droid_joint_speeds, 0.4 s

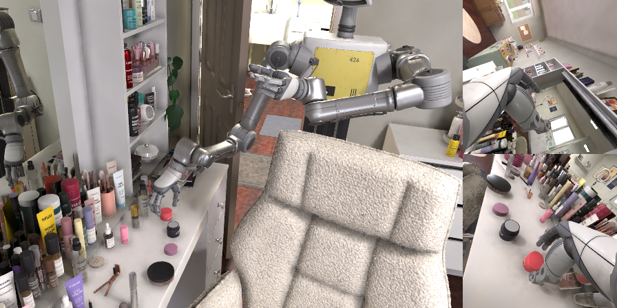R joints -1 17 20 98 4 -69 20, 463 -582 49, 0 0 -100, 80 -60 0, 62, tips 12 12 134, 26 89 135, 7 90 136, -11 43 71. L joints 92 20 -91 97 -29 -57 -131, 562 -291 624, 10 -93 34, -100 -8 6, 46, tips 12 -8 133, 16 -94 136, 7 -47 80, -11 -44 71. Torso joints 825. Camera 1656 -189 921, -88 -12 -45, -16 98 6

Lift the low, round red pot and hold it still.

[0.00, -0.02, -0.01, -0.07, -0.02, 0.07, 0.00, 0.41, 0.000, 0.000, 0.000, 0.000, 0.000, 0.000, 0.000, 0.000, 0.000, 0.000, 0.000, 0.000, 0.00, 0.00, 0.00, 0.00, 0.00, 0.00, 0.00, 0.55, 0.000, 0.000, 0.000, 0.000, 0.000, 0.000, 0.000, 0.000, 0.000, 0.000, 0.000, 0.000, 0.000]
